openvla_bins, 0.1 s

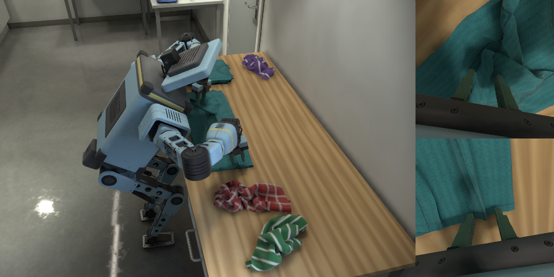R 137 99 1558, 21 72 66, 96 -28 0, 38. L -40 -208 1911, -7 78 63, 64 -45 63, 38. Base. Camera 1893, 0 -77 -64

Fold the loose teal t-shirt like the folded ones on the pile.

128 125 125 127 124 133 87 129 125 125 128 127 129 88 128 128 128
